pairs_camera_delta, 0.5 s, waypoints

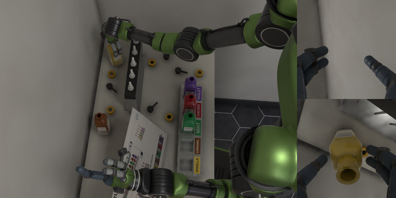R -171 -252 1663, 3 44 90, 48 78 -40, 68, tips 0 -43 146, 12 42 147, -12 42 147. L -136 175 864, -48 -37 -79, -88 18 45, 63, tips 0 41 146, 12 -40 147, -12 -40 146. Base. Camera 1548, -1 -41 -91

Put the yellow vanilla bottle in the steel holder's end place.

R: position x=+0 y=+5 z=+11 rotation rx=+0.1 ry=-0.2 rz=+0.1 grip=-5 thumb thumb_x=+0 thumb_y=+4 thumb_z=+0 index index_x=+0 index_y=-4 index_z=+0 middle middle_x=+0 middle_y=-4 middle_z=+0 | L: position x=+0 y=+0 z=+0 thumb thumb_x=+0 thumb_y=+0 thumb_z=+0 index index_x=+0 index_y=+0 index_z=+0 middle middle_x=+0 middle_y=+0 middle_z=+0 | base forward=+0 left=+0 turn_left=+0.0
